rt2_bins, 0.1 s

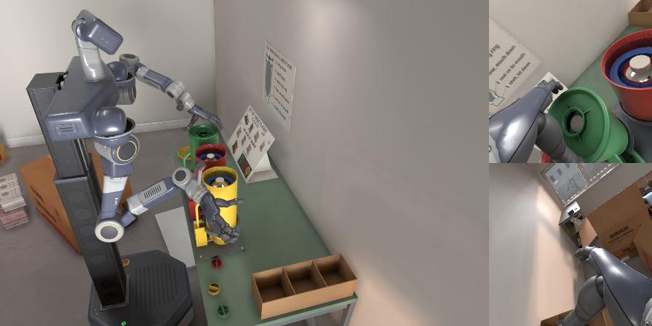R 422 -411 1030, 90 -31 -31, -34 -94 -5, 96, tips 16 -26 115, 21 120 115, 4 120 116, -12 120 113, -28 116 94. L 408 243 982, -1 0 -100, -98 20 1, 96, tips 15 36 106, 21 -129 107, 4 -131 108, -13 -131 104, -31 -125 83. Base. Camera 218 -1157 1779, 23 79 -57, 96 -26 2

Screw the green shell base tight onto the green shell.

0 128 128 128 128 128 128 0 128 128 128 128 128 128 128 128 128 128 128 128 128 128 128 129 128 127 128 127 163 0 128 128 128 128 128 128 128 128 128 128 128 128 128 128 128 128 128 128
